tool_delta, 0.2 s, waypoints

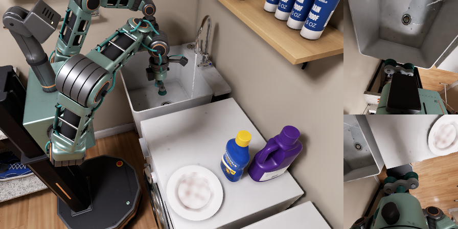R -42 580 641, 0 100 0, 33 0 -94, 40. L -117 672 1128, 0 100 0, 33 0 -94, 40. Camera 1755, 0 75 66, 100 0 0

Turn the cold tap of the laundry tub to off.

R500500520 L500500520
